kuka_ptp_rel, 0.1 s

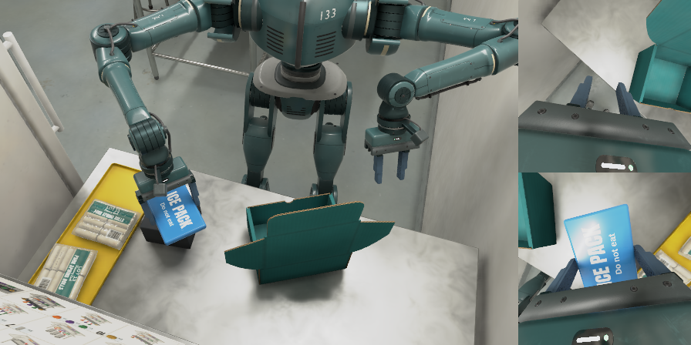R joints 96 46 -98 83 -85 72 0, 574 -241 145, 21 16 -97, 60 -80 0, 100. L joints 119 57 -115 127 -102 79 90, 434 246 183, 38 14 -92, 34 -94 0, 44. Torso joints 444. Base. Camera 1072 44 1005, -59 -10 -80, -15 99 -1

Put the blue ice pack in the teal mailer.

R: PTP_REL {A1 0.68, A2 -3.46, A3 -1.10, A4 -0.95, A5 -0.61, A6 -0.55, A7 6.23}
R: GRIP(96.9)
L: PTP_REL {A1 0.01, A2 -0.01, A3 0.00, A4 0.05, A5 -0.02, A6 0.01, A7 0.06}
